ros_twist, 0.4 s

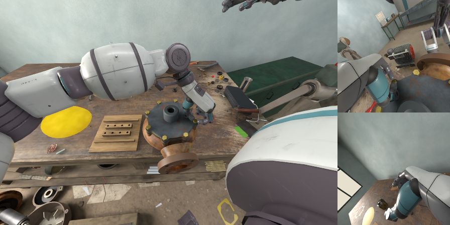R 546 -679 507, 31 87 -38, 94 -34 -2, 84, tips 21 6 153, 30 110 155, 6 110 155. L 358 -320 182, -3 -1 -100, 92 39 -3, 3, tips 25 -41 133, 27 -73 136, 9 -55 85. Base. Head -38 48. Camera 201 -49 557, 53 -42 -74, -62 -78 0

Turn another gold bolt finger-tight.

right_twist: {linear: {x: 0.000, y: 0.000, z: 0.000}, angular: {x: 0.00, y: 0.00, z: 0.00}}
right_gripper: {position: 0.084}
right_thumb: {thumb_x: 0.000, thumb_y: 0.000, thumb_z: 0.000}
right_index: {index_x: 0.000, index_y: 0.000, index_z: 0.000}
right_middle: {middle_x: 0.000, middle_y: 0.000, middle_z: 0.000}
left_twist: {linear: {x: -0.002, y: 0.000, z: -0.002}, angular: {x: 0.01, y: 0.02, z: -0.50}}
left_gripper: {position: 0.000}
left_thumb: {thumb_x: 0.000, thumb_y: -0.003, thumb_z: -0.001}
left_index: {index_x: 0.001, index_y: 0.006, index_z: -0.003}
left_middle: {middle_x: 0.000, middle_y: 0.000, middle_z: -0.003}
cmd_vel: {linear: {x: 0.000, y: 0.000}, angular: {z: 0.000}}
head: {pan: 0.00, tilt: 0.00}
